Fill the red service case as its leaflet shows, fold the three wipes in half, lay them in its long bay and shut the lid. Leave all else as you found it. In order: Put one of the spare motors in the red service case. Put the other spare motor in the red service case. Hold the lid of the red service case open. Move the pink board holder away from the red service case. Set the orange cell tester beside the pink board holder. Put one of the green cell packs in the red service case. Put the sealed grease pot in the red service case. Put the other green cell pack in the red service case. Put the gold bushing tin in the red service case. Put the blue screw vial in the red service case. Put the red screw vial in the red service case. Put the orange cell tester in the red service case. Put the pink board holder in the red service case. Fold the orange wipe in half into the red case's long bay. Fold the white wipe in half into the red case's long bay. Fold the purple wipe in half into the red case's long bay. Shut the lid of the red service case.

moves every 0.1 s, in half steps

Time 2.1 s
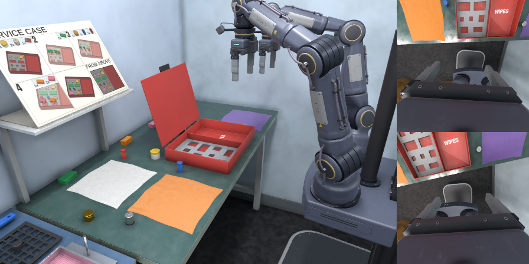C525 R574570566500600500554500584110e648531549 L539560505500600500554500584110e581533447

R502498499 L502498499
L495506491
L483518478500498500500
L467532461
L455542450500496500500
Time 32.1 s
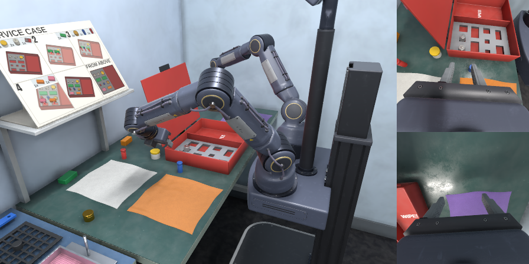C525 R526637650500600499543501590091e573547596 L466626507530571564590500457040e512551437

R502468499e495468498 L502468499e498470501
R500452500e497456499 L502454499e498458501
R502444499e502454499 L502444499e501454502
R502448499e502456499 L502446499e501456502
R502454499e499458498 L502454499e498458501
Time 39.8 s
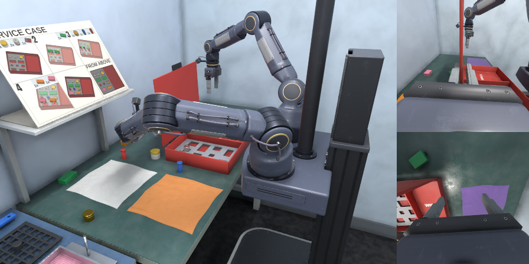C525 R518613639500600499543501590091e565522584 L462602540543500590590503457016e476564431

L538500482508500516500
L538502482508500516500e508492480
L538504482508500516500
L536504483508500516500
L536506483508502516500
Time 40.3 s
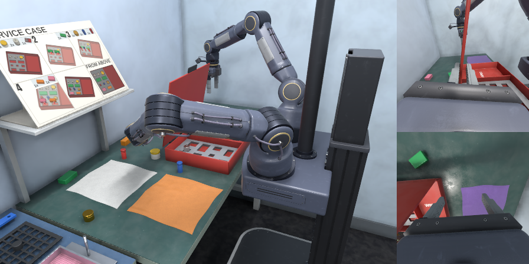C525 R518613639500600500543501590091e565522584 L471603535543500590589519458015e478562424

L536508483508502516500
L536510483508500516500
L536512483508500516500
L534516483508500516500
L534516483508500516500
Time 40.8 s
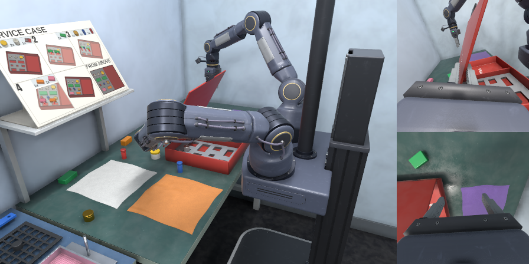C525 R518613639500600500543501590091e565522584 L480607531543500590584535460016e481564418

L532518484507500514500
L531520485507500514500
L531522485508500516500e505528478
L529522486508500516500e506542471
L529524486508500516500e508554465
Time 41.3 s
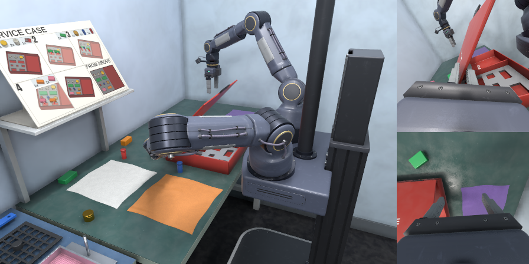C525 R518613639500600500543501590091e565522584 L488613527543500590578550462016e482571411

L527524487508500516500e509554467
L524526486508500516500e510552471
L524528486508500516500e512558474
L523530489508500516500e513560476
Re500502500 L522528490507500514500e514558478
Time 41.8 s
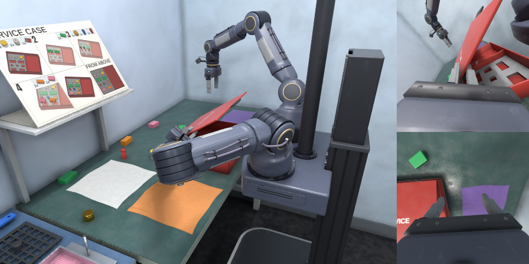C525 R518613639500600500543501590091e565522584 L494621524543501590570563466016e485585403

L518526491506500513500e514550482
L516522492506502513500e512544488
L511516495504502509500
L507512497503500505500
L505508497
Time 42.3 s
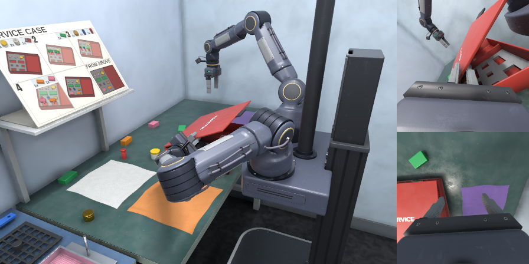C525 R518613639500600500543500590091e565522584 L497626523543500590564570469016e488595400

L502502499501500502500
L502498499
hold
R499500498
R482508495503500505500
R461516492504502509497
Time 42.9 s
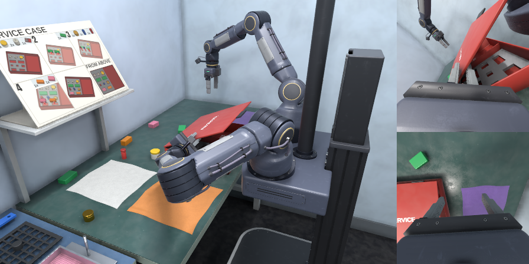C525 R517613638499600500543500590091e564522584 L497626523543501590564571469016e488596400

R439526489507502514500
R425532487509502518500
R422532486510502517500
R421532485510502517500
R419532484510502520500
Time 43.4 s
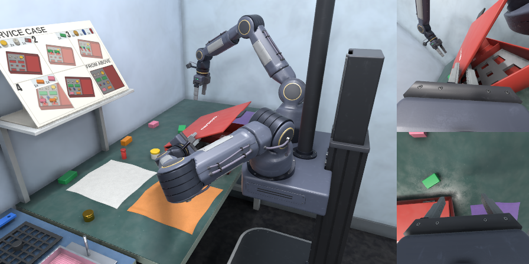C525 R498622635485599508544500590088e557526583 L497626523543501590564571469016e488595400

R420534485510502520497
R422532486510502520500
R422530486509502518500
R422530486510502517500
R422532486511502519500
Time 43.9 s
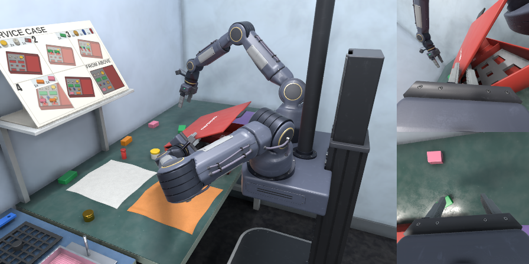C525 R476630632470594516546499589085e547533582 L497626523543501590564571469016e488595400

R420532485510502520500
R422530486509504518497
R421532485509502518500
R421532485510502520500
R425530487510502520500
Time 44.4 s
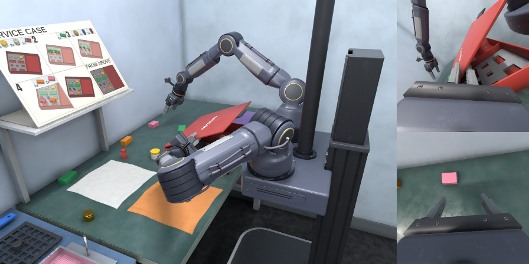C525 R455639628455586525548500588084e535544579 L497626523543500590564571469016e488595400

R425530487510502517497
R429536492510502515497
R438542496507502514500
R462534505
R483524506
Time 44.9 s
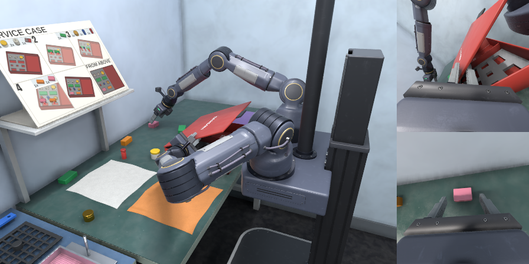C525 R438649626446578531550500587079e525559575 L497626523543500590564571469016e488595400

R490520507
R488524508500500500497
R486526509
R488524508
R494516505
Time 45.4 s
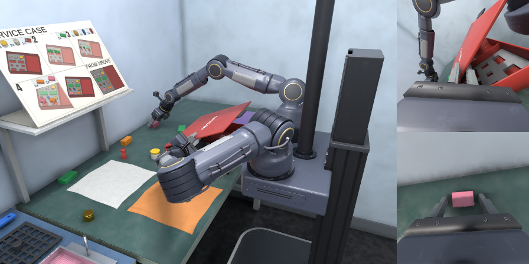C525 R434656628446578531550500587076e523568577 L497626523543500590564571469016e488595400

R495510504
hold
hold
hold
R502498499
R502498499500500500497
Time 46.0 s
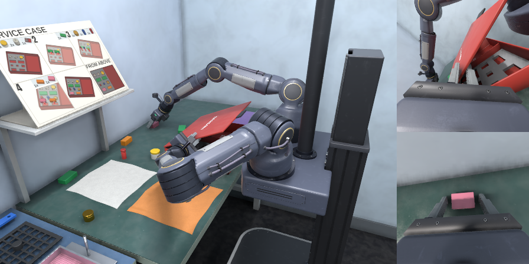C525 R433657629446578531550500587076e523570577 L497626523543500590564571469016e488595400

hold
hold
R502498499501500502497
hold
R503498501500500500497
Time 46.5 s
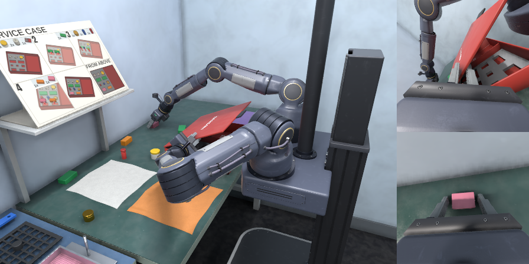C525 R433657629445578531550500587068e523570577 L497626523543500590564571469016e488595400

R503498501
R503498501500500500497
hold
R502498499500500500497
hold
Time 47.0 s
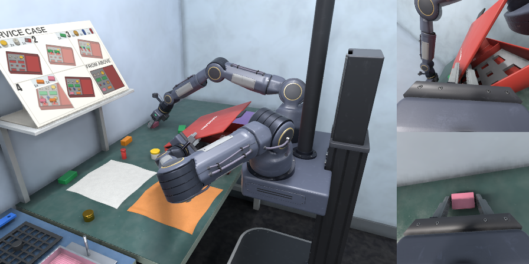C525 R433657629446578531550500587062e523570577 L497626523543500590564571469016e488595400

R502498499500500500497
hold
R503498501500500500497
hold
R503498501500500500497
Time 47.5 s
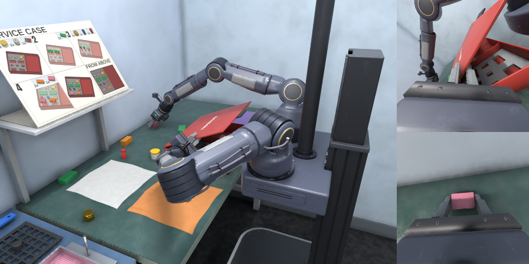C525 R433657629446578531550500587053e523570577 L497626523543500590564571469016e488595400

hold
R502498499501500502497
hold
hold
hold
hold
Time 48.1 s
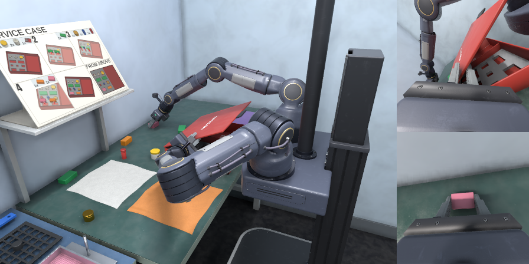C525 R433657629445577532550500587052e523570577 L497626523543500590564571469016e488595400

R503476501
R508456503
R527450514
R549466528
R567478541500502500500
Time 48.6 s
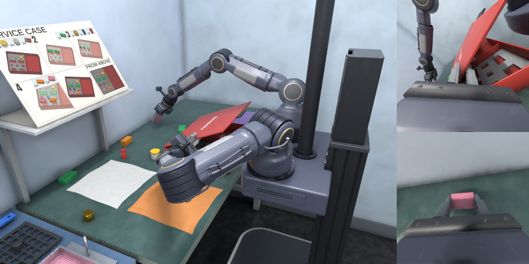C525 R440649633445577532550500587052e526560579 L497626523543500590564571469016e488596400

R577492545
R584496550
R584496550
R583496549498502501500
R581496548
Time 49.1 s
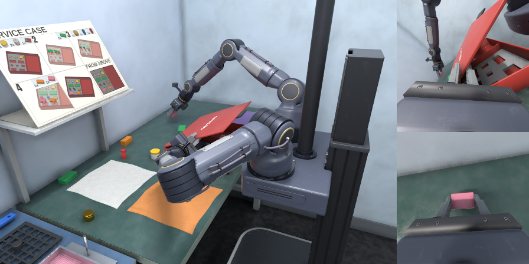C525 R461648645445577532551500586052e540551592 L497626523543500590564571469016e488595399

R583496549499502498500
R583498547
R580506537500502500500
R572514525
R552518511
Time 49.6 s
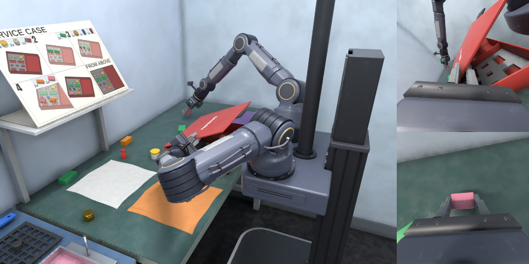C525 R481650655446578533552500585052e556547604 L497626523543501590564571469016e488595399

R528516498
R522520491
R524520490
R524522491
R522520491
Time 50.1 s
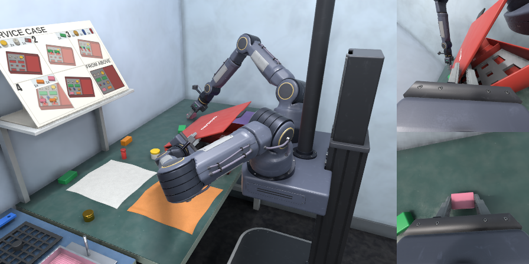C525 R486655653446578533552500585052e560549608 L497626523543501590564571469016e488595399

R516516492
R513510494
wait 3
R503498501500500500524
hold
hold
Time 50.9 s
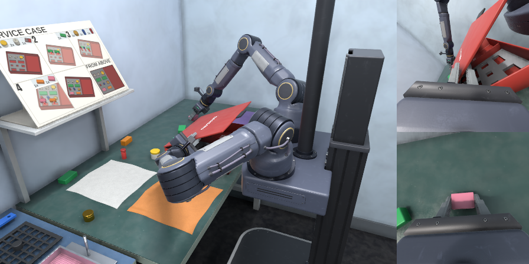C525 R488657652446578533552500585052e562550609 L497626523543500590564571469016e488595399

hold
hold
hold
hold
hold
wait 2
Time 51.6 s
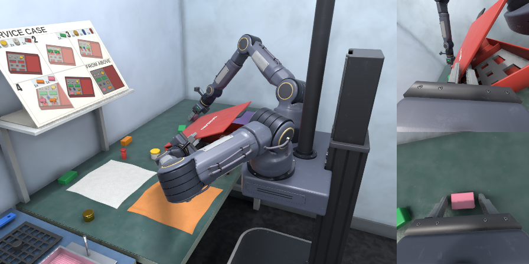C525 R488657652446578533552500585076e562550609 L497626523543500590564571469016e488595400

R498474501
R492450502500500500505
R477432498
R461436488500498500506
R441452475501496502500
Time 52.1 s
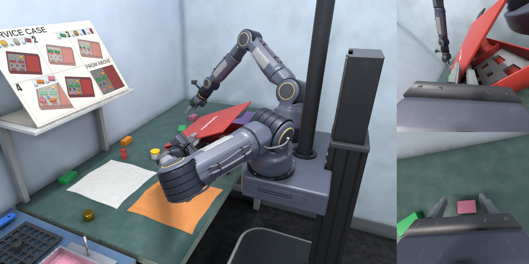C525 R483645652446578533552500586082e560542603 L497626523543500590564571469016e488595400

R426474462501496502500
R417486456501494502500
R413488453501494502500
R412488451502494504500
R412488451504494503503
